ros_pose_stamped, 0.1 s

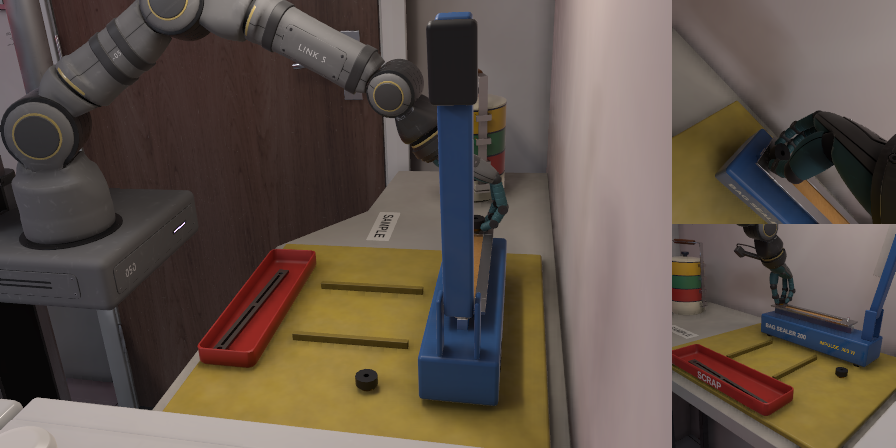R 654 76 112, -2 0 -100, 100 3 -2, 16, tips 12 26 103, 19 55 104, 2 54 104. Base. Camera 716 -824 491, -26 89 -39, 97 25 -7
pose: {position: {x: 0.6541, y: 0.0758, z: 0.1120}, orientation: {x: -0.697, y: -0.717, z: 0.006, w: 0.010}}
gripper: {position: 0.0161}
thumb: {thumb_x: 0.0116, thumb_y: 0.0261, thumb_z: 0.1034}
index: {index_x: 0.0186, index_y: 0.0551, index_z: 0.1044}
middle: {middle_x: 0.0022, middle_y: 0.0545, middle_z: 0.1041}
base: {forward: 0.0000, left: 0.0000, turn_left: 0.000}

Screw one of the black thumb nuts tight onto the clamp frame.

pose: {position: {x: 0.6559, y: 0.0749, z: 0.1142}, orientation: {x: -0.882, y: -0.470, z: 0.002, w: 0.001}}
gripper: {position: 0.0021}
thumb: {thumb_x: 0.0172, thumb_y: 0.0551, thumb_z: 0.0899}
index: {index_x: 0.0165, index_y: 0.0351, index_z: 0.0970}
middle: {middle_x: 0.0038, middle_y: 0.0435, middle_z: 0.1001}
